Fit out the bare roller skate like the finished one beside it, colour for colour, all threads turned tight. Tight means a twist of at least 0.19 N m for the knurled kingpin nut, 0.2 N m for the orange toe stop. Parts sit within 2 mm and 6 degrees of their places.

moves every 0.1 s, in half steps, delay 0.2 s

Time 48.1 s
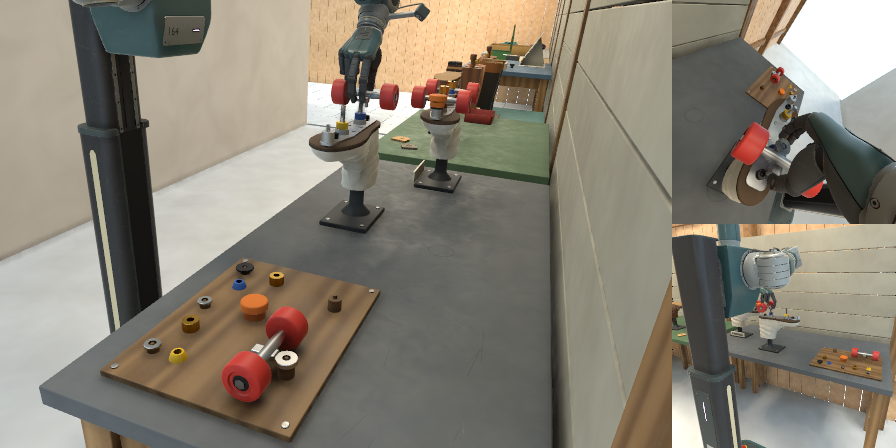C523 R521544521498600498464497407055t515511624i524582625m506582625r490543556l478542551e482479484

R497522501e504526500
R497520501t501518498
R497516501
R497514501
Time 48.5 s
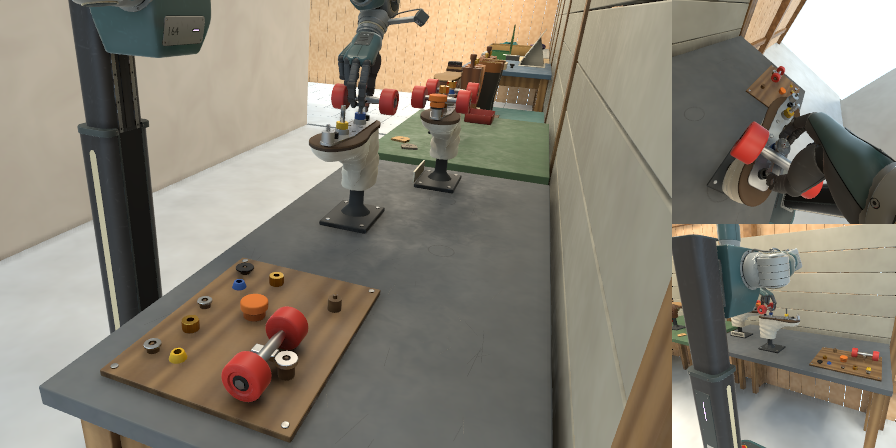C523 R521548521498600498464497407055t516511624i524581625m507581625r490543556l478542551e482482484

R497510501
R497508501
R497506501
hold
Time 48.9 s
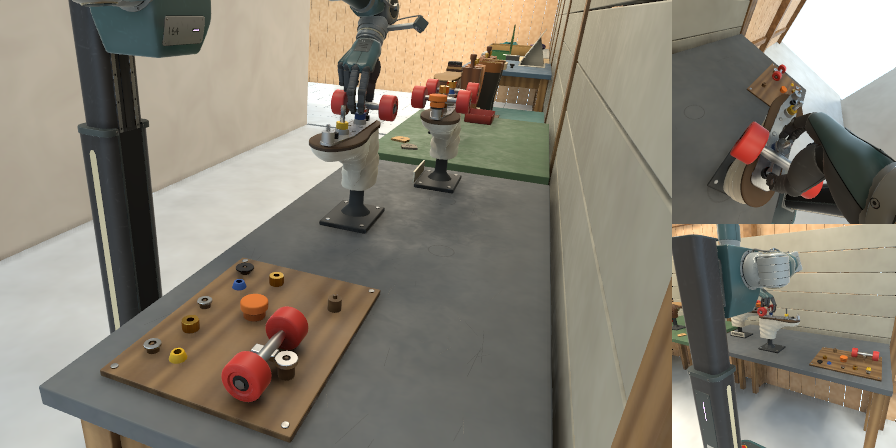C523 R521550521498600497464497407055t516511624i524581625m507581625r490543556l478542551e482484484

hold
R497502501t500509500i499495500m500496500
Rt501500500i500500501m500499500
Rt500499500i500501500m500501500
Rt500499500i500502500m500502500
Rt500498500m500502500
